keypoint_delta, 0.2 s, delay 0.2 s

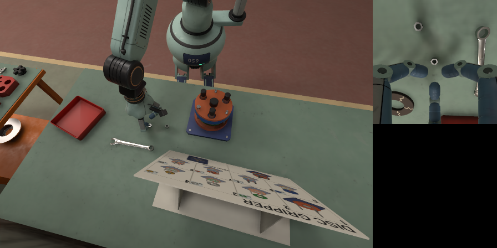R -161 571 325, 0 100 0, -82 1 -57, 25, tips 0 -20 132, 18 10 132, -18 10 132. Base. Camera 614, -2 88 48, 100 2 0

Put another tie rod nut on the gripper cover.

R500510501504501500496501495i500500500m500500500 B500500500
